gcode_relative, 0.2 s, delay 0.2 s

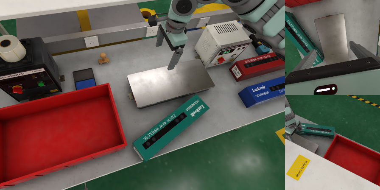R 501 -391 323, 0 -1 -100, 4 -100 1, 110. Base. Camera 786 -15 867, -23 -38 -90, -94 32 11

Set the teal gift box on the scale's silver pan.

G91 G1 X-1.9 Y35.0 Z-28.5 A0.1 B0.0 C2.7 S110.0
